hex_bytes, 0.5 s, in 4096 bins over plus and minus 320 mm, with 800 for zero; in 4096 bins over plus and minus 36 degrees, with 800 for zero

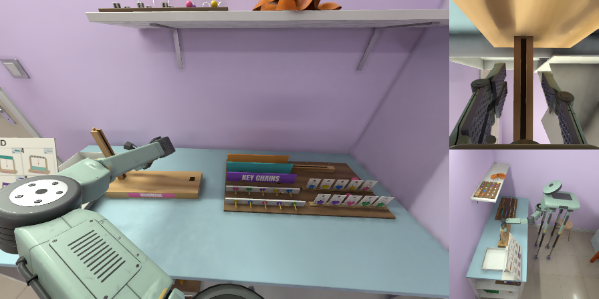R -455 454 486, -88 47 1, -1 0 -100, 46. Base. Head 3 36. Camera 556, 0 59 81, 100 0 0

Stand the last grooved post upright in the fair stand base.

8A27C55438089CE81AAD8800800800800800
